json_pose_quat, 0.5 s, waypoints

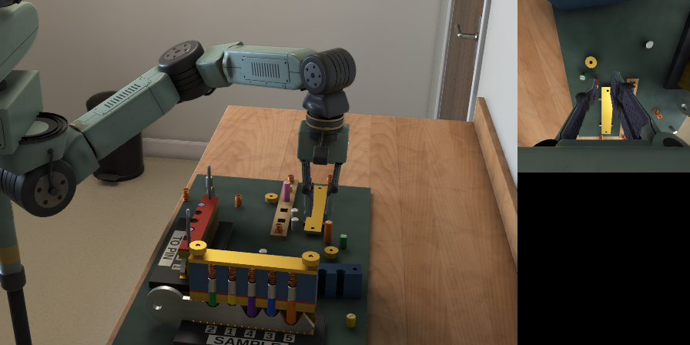R 738 -41 108, -1 0 -100, -99 15 1, 23. Base. Camera 616 -1220 744, 1 90 -44, 100 0 2
{"arm": {"position": [0.738, -0.041, 0.108], "rotation": [0.004, 0.652, -0.758, -0.002], "gripper": 0.023}, "base": [0.000, 0.000, 0.000]}

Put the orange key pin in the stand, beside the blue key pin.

{"arm": {"position": [0.760, -0.019, 0.086], "rotation": [0.000, 0.652, -0.758, 0.001]}}
